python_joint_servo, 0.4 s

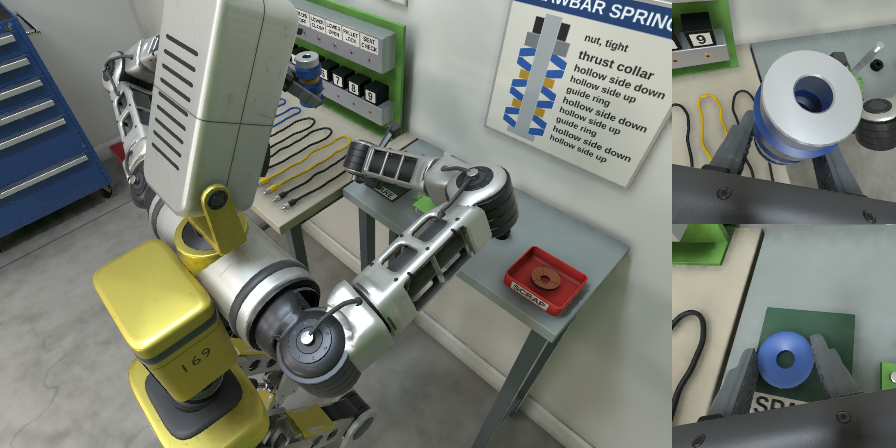R joints 105 6 -109 98 -126 61 89, 507 90 21, 66 24 -71, 34 -94 0, 49. L joints 135 71 -89 129 103 -77 -142, 379 194 244, 63 -32 -71, -45 -89 0, 49. Torso joints 286. Base. Camera -76 -443 676, 42 55 -72, 75 -66 -7
right.servo_j([1.827, 0.103, -1.901, 1.718, -2.193, 1.067, 1.545])
right.gripper.move(0.049)
left.servo_j([2.351, 1.231, -1.551, 2.258, 1.802, -1.337, -2.474])
left.gripper.move(0.049)
torso.move(0.286)
base.move(0.000, 0.000, 0.000)

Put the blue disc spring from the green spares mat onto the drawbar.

right.servo_j([1.899, 0.131, -1.866, 1.733, -2.100, 1.078, 1.491])
right.gripper.move(0.039)
left.servo_j([2.355, 1.232, -1.548, 2.260, 1.803, -1.338, -2.473])
left.gripper.move(0.039)
